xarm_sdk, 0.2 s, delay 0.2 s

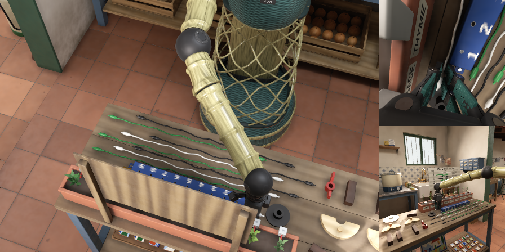R 973 50 838, 2 4 -100, -99 13 -1, 11. Base. Camera 1556 -59 2308, -51 -10 -85, -18 98 0
arm.set_servo_cartesian([973.1, 50.0, 838.2, -179.4, 2.3, -97.3])
arm.set_gripper_position(82)
base.move(0.0, 0.0, 0.0)

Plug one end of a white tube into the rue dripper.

arm.set_servo_cartesian([971.0, 43.1, 885.0, -174.0, -1.5, -84.2])
arm.set_gripper_position(1)
